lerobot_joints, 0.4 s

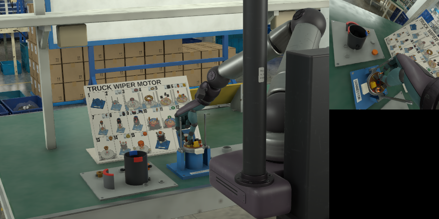R joints 48 55 60 100 -36 26 -27, 571 38 116, -3 0 -100, 71 71 -2, 0, tips 16 38 124, 16 59 125, 7 44 67, -10 41 59, -21 40 54. Torso joints 695. Base. Camera -1074 771 662, 90 -36 -24, -38 -93 -3
{"j1.pos": 48.2, "j2.pos": 55.3, "j3.pos": 59.7, "j4.pos": 100.0, "j5.pos": -36.0, "j6.pos": 25.8, "j7.pos": -27.1, "grip.pos": 0, "thumb_x.pos": 16.2, "thumb_y.pos": 37.5, "thumb_z.pos": 124.2, "index_x.pos": 15.7, "index_y.pos": 58.6, "index_z.pos": 125.2, "middle_x.pos": 6.7, "middle_y.pos": 43.6, "middle_z.pos": 66.5, "ring_x.pos": -9.9, "ring_y.pos": 41.5, "ring_z.pos": 59.5, "little_x.pos": -21.3, "little_y.pos": 40.3, "little_z.pos": 53.7, "t1.pos": 694.5, "forward.pos": 0.0, "left.pos": 0.0, "turn_left.pos": 0.0}

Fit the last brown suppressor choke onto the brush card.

{"j1.pos": 48.5, "j2.pos": 56.7, "j3.pos": 60.1, "j4.pos": 99.3, "j5.pos": -35.6, "j6.pos": 26.4, "j7.pos": -27.9, "grip.pos": 0, "thumb_x.pos": 17.1, "thumb_y.pos": 42.0, "thumb_z.pos": 123.0, "index_x.pos": 15.9, "index_y.pos": 53.8, "index_z.pos": 123.8, "middle_x.pos": 6.7, "middle_y.pos": 43.7, "middle_z.pos": 66.8, "ring_x.pos": -9.9, "ring_y.pos": 41.1, "ring_z.pos": 59.9, "little_x.pos": -20.9, "little_y.pos": 40.3, "little_z.pos": 53.8, "t1.pos": 694.5, "forward.pos": 0.1, "left.pos": -0.2, "turn_left.pos": 0.0}
